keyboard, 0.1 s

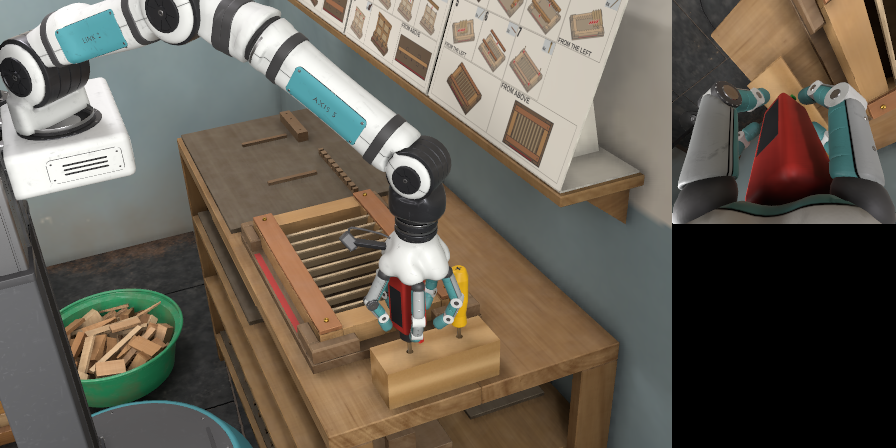R 56 742 989, -6 100 4, 94 4 34, 64, tips 0 -40 147, 38 -13 147, 24 32 147, -23 32 146, -38 -12 146. Base. Camera 882, -4 50 86, 100 8 0

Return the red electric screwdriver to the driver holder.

> a1 r4 w1 k1 l1
